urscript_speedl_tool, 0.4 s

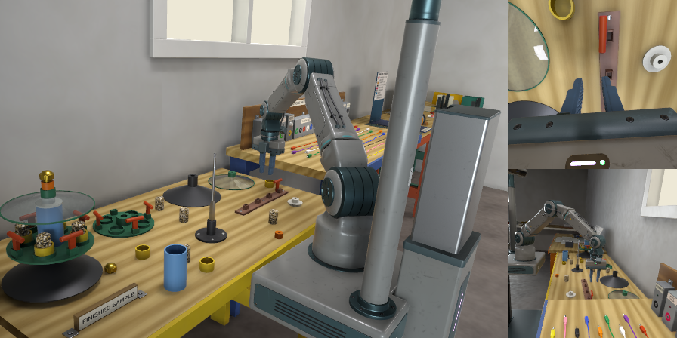R 81 469 1521, -1 100 0, 84 0 -54, 27. Base. Camera 570, 2 29 96, 100 -7 0

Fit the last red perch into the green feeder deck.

speedl(in_tool([0.115, 0.038, 0.041, 0.01, 0.00, 0.15]), a=5)
rq_move(193)
set_base([0.000, 0.000, 0.000])
